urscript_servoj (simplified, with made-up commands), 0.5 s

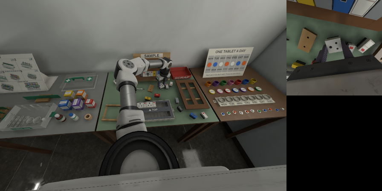R joints -13 96 114 72 76 70 -79, 821 -210 32, 0 1 -100, 40 -92 -1, 44. Torso joints 666. Base. Head -4 53. Camera 245 -6 650, 61 -5 -79, -8 -100 0
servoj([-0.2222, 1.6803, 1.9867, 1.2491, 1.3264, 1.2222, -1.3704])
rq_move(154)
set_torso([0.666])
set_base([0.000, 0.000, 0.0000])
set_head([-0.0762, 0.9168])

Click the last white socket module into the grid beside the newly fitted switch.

servoj([-0.2942, 1.7743, 1.9197, 1.3836, 1.2941, 1.2833, -1.2206])
rq_move(176)
set_base([0.000, 0.000, -0.0002])
set_head([-0.0786, 0.9168])
